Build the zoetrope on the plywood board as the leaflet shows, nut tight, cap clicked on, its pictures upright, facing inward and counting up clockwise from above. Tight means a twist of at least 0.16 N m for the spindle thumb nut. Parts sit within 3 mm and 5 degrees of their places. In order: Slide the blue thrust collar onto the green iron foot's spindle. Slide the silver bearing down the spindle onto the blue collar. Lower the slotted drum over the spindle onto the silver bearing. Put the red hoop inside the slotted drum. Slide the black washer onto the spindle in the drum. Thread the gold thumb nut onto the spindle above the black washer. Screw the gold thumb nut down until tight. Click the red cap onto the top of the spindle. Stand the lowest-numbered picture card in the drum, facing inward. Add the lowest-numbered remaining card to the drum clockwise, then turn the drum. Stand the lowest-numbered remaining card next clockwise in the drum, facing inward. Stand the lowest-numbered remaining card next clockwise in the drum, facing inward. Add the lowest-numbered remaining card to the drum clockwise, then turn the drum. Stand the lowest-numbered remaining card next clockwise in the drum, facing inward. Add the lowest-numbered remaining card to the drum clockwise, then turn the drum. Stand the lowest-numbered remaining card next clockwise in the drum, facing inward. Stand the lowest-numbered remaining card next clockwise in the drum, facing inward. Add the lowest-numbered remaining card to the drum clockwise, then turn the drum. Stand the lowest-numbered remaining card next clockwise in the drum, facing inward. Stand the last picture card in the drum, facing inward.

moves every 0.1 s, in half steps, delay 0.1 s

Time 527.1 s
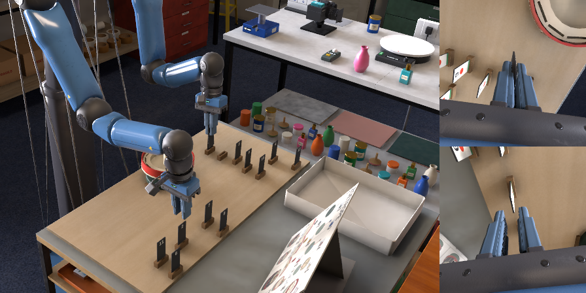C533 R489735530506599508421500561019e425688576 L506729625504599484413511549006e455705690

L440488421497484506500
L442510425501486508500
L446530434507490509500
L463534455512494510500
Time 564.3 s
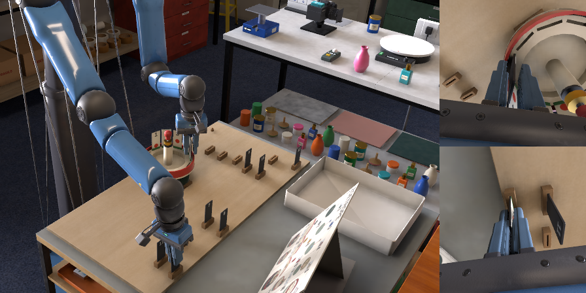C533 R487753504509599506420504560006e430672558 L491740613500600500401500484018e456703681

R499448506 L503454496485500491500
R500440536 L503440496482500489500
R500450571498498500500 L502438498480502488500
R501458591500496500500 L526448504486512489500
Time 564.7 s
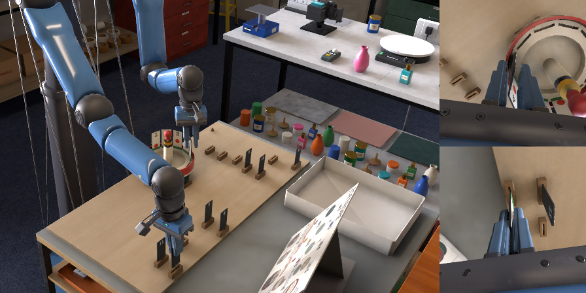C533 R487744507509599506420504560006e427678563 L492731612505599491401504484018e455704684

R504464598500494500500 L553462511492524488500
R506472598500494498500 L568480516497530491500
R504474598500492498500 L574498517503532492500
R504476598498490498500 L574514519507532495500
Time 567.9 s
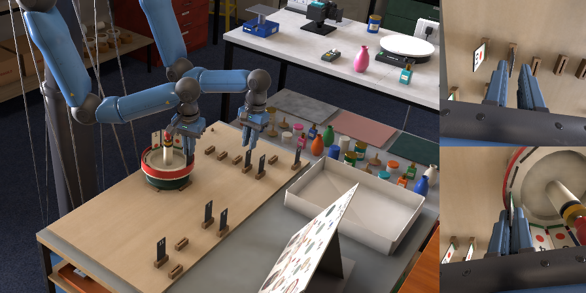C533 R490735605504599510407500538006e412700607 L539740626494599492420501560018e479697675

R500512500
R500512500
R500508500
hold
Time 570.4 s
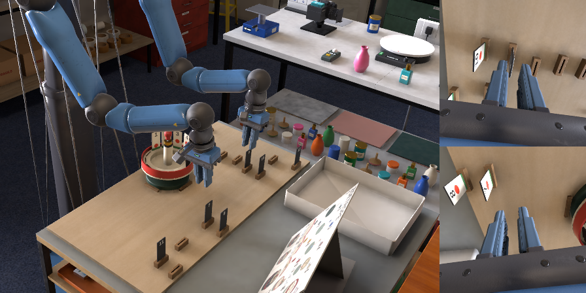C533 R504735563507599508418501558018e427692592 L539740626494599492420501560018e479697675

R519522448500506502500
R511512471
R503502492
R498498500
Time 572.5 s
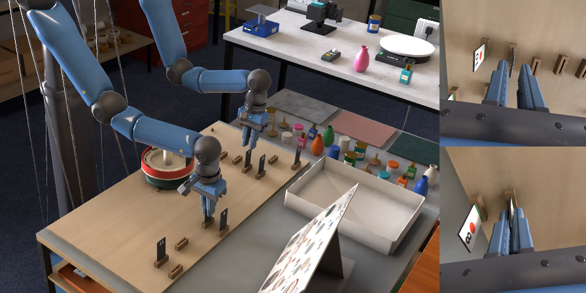C533 R507752554506599508420500560006e433686585 L539740626494599492420500560018e479697675

R485442530500502500500
R470446558500506500500
R462450571500510500500
R459456574500512498500
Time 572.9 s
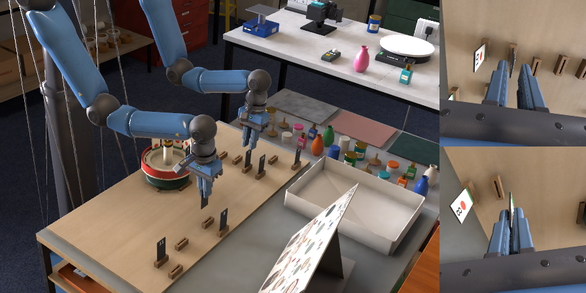C533 R503739562507599507422501562006e428691590 L540740625494599492420500560018e479697675

R459460576500516498500
R459464576500518498500
R458470578501516496500
R456478580501516496500
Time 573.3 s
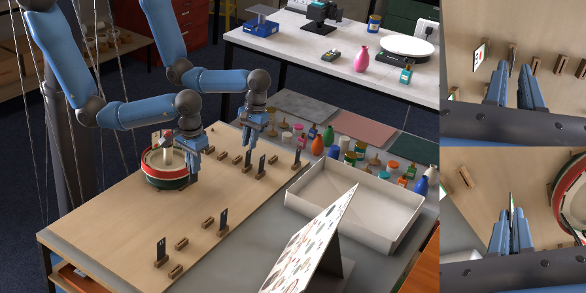C533 R494731579511599505430503571006e418698598 L539740626494599492420500560018e479697675

R456490582502514498500
R458504578504510501500
R469520553503506507500
R483528528503504509500
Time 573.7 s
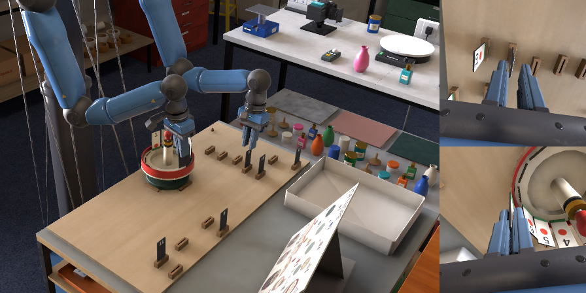C533 R485730596512599505437503577006e407702606 L539740626494599492420501560018e479697675

R494520509503502507500
R498506502
hold
hold
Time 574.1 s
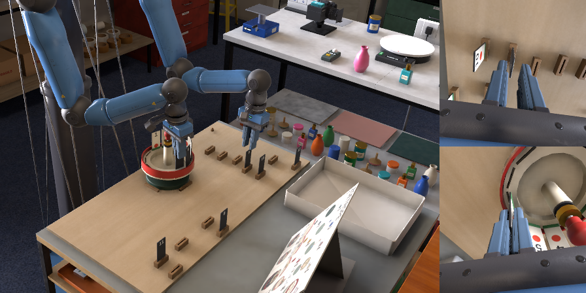C533 R484733597508599507438500578006e405702607 L540740625494599492420500560018e479697675

hold
hold
R502500498
R507502495
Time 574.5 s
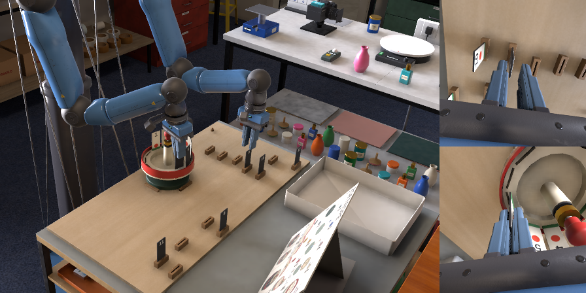C533 R484733598508599507438500578006e405702607 L539740626494599492420501560018e479697675

R509502493
R505502497
R500504500
R498508502
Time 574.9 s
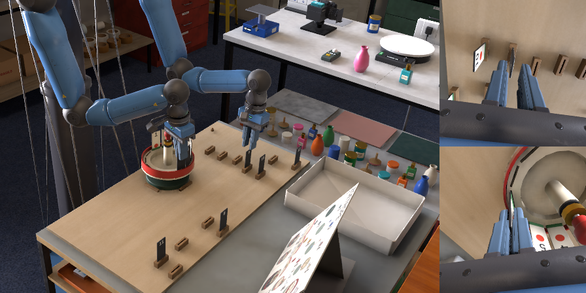C533 R485734597508599507438500578006e406702606 L540740625494599492420500560018e479697675

R500510502
R500512500
R500512500
R500510500
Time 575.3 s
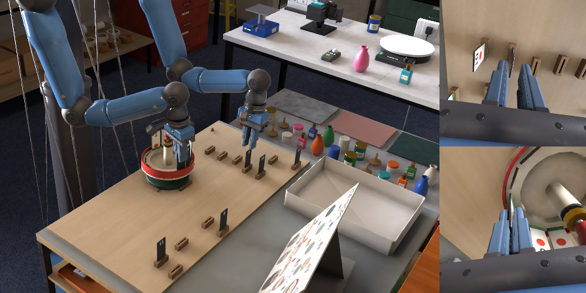C533 R485736597508599507438500578006e406702606 L539740626494599492420501560018e479697675

R500510500
R500508500
hold
hold
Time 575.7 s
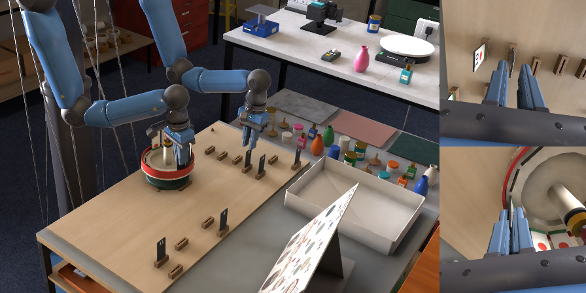C533 R485738597508599507438500578006e405702606 L539740626494599492420501560018e479697675

R505500505500488500500
R510500512500474500500
R515498517500464500500
R519498521500456500500
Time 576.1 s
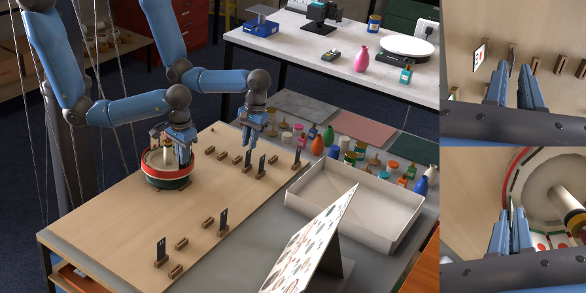C533 R487738598507599508428500569006e406702607 L539740625494599492420501560018e479697675

R516500525500452500500
R514498527500454500500
R511498528500454500500
R509498528500454498500
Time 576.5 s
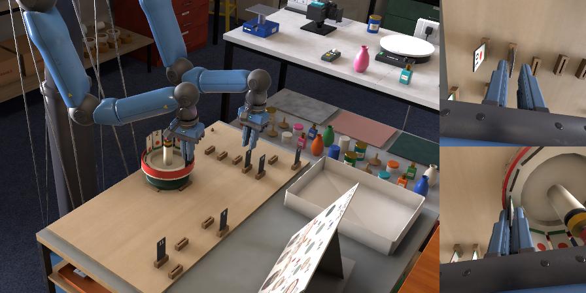C533 R490738604504600509408500539006e411701607 L540740626494599492420501560018e479697675

R506500527500454498500
R503500529500454500500
R501500531500452500500
R499500530500452500500
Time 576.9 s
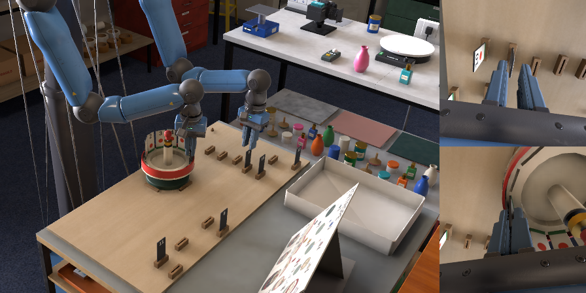C533 R491738610501599510400500504006e414700608 L539740626494599492420501560018e479697675

R497498530500454500500
R495498528500456500500
R494500523502462500500
R493500515502472500500
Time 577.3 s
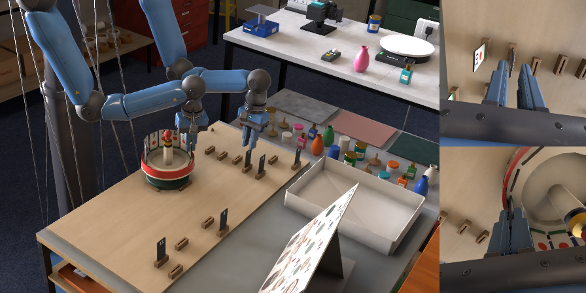C533 R491738617497599509405500469006e415700610 L539740626494599492420501560018e479697675

R497500508500486500500
hold
hold
R500500500500500500512
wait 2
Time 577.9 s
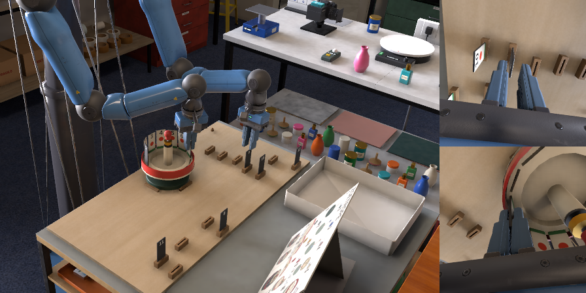C533 R490738618495599509408499460006e415699611 L539740626494599492420501560018e479697675

hold
hold
hold
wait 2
R500494500500500498500
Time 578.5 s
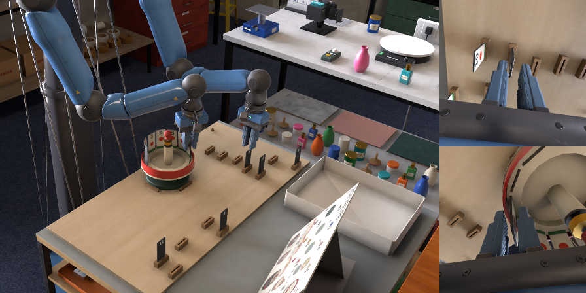C533 R490738618495599509408500460018e415699611 L539740626494599492420501560018e479697675

R502476498500500490500
R505456497501500482500
R507446495501500480500
R508448491499502480500
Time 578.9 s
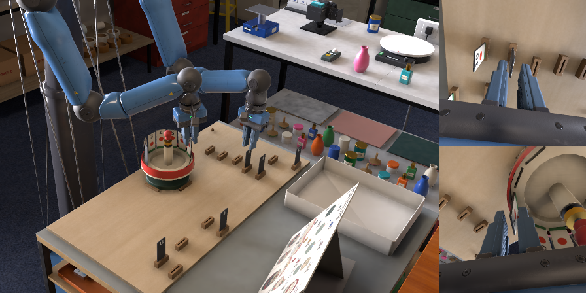C533 R491732618505599510409508460018e413700611 L540740626494599492420500560018e479697675

R516462468500514486500
R526476442501526494500
R531490426502530498500
R530502420504532503500
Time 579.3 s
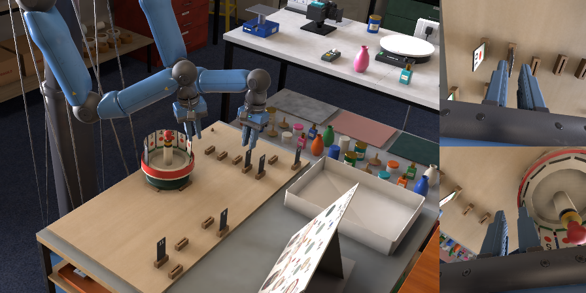C533 R495724608515599509405517473018e413700609 L539740626494599492420501560018e479697675

R530506420503532505500
R527508423501532504500
R525510425501532506500
R527512425503530507500
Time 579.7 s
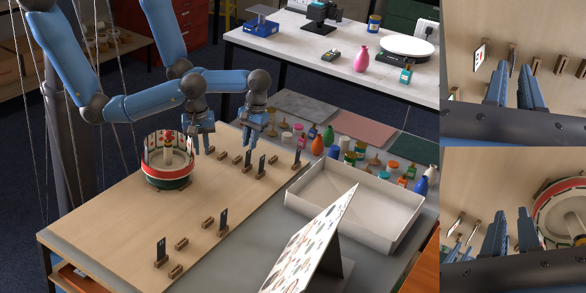C533 R502726591513599508401514497018e420697603 L540740625494599492420501560018e479697675

R527514425503530507500
R527516425503532507500
R527518425501532504500
R527518425501532504500
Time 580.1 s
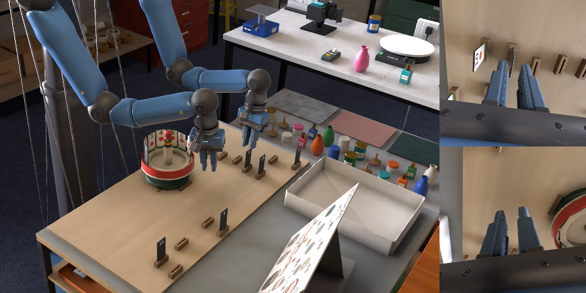C533 R508729574510599508403508522018e428692596 L539740626494599492420501560018e479697675

R527520427501532504500
R527522427501532504500
R527526427502532502500
R526528429500530500500
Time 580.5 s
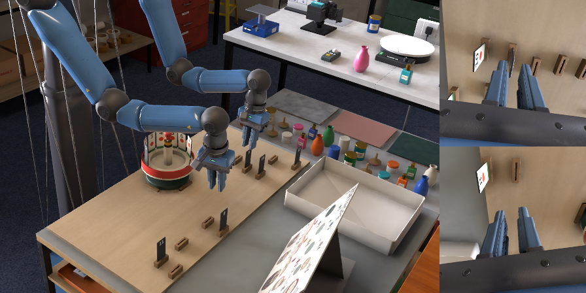C533 R514735557508599507411504545018e436685587 L539740626494599492420501560018e479697675

R522524441498524500500
R515518458498518500500
R508510479498510498500
hold
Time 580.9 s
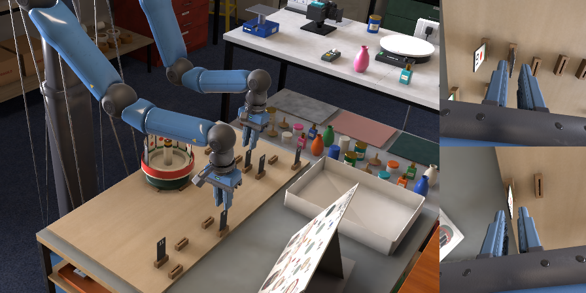C533 R518740546509599506420503559018e442677580 L540740625494599492420500560018e479697675

hold
R500498502500500500500
R500500500
hold
